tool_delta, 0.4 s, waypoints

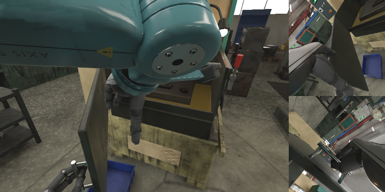R -181 371 260, 37 -9 93, -93 1 37, 0, tips 15 43 123, 21 52 126, 4 46 123. L -46 180 247, -14 99 9, 51 15 -85, 96, tips 15 12 123, 21 -106 124, 4 -106 125. Head -22 27. Camera 1303, 0 45 89, 100 0 0

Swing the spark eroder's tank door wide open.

R500500500499500500500t500497500i500503500m500504500 L499506538500500500500
